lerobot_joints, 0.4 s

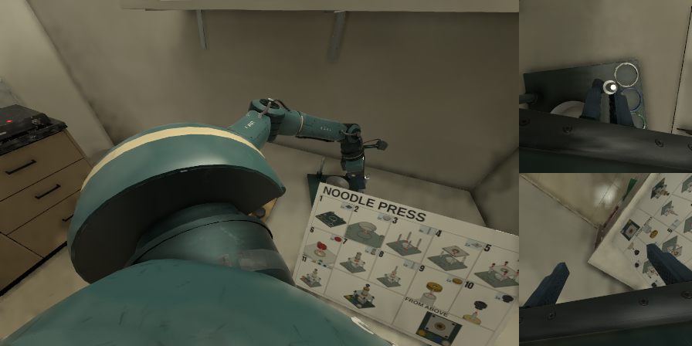R joints 132 27 -115 104 -55 79 -115, 407 -91 361, 0 0 -100, 0 100 0, 110. L joints 76 53 -95 60 -64 52 -54, 598 374 105, 33 -38 -87, -74 -67 1, 12. Torso joints 474. Base. Head 66 42. Camera 63 77 589, 30 69 -66, 92 -40 0
{"right_j1.pos": 131.9, "right_j2.pos": 27.0, "right_j3.pos": -115.1, "right_j4.pos": 103.9, "right_j5.pos": -54.7, "right_j6.pos": 79.4, "right_j7.pos": -114.7, "right_grip.pos": 100, "left_j1.pos": 75.8, "left_j2.pos": 53.4, "left_j3.pos": -94.5, "left_j4.pos": 59.9, "left_j5.pos": -64.0, "left_j6.pos": 51.8, "left_j7.pos": -53.5, "left_grip.pos": 11, "t1.pos": 474.1, "forward.pos": 0.0, "left.pos": 0.0, "turn_left.pos": 0.0, "pan.pos": 66.4, "tilt.pos": 41.6}

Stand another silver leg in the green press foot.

{"right_j1.pos": 131.9, "right_j2.pos": 26.9, "right_j3.pos": -115.1, "right_j4.pos": 103.8, "right_j5.pos": -54.7, "right_j6.pos": 79.4, "right_j7.pos": -114.8, "right_grip.pos": 100, "left_j1.pos": 74.3, "left_j2.pos": 53.2, "left_j3.pos": -94.2, "left_j4.pos": 59.5, "left_j5.pos": -63.6, "left_j6.pos": 50.2, "left_j7.pos": -54.1, "left_grip.pos": 0, "t1.pos": 474.0, "forward.pos": 0.2, "left.pos": 0.0, "turn_left.pos": 0.0, "pan.pos": 66.4, "tilt.pos": 41.6}
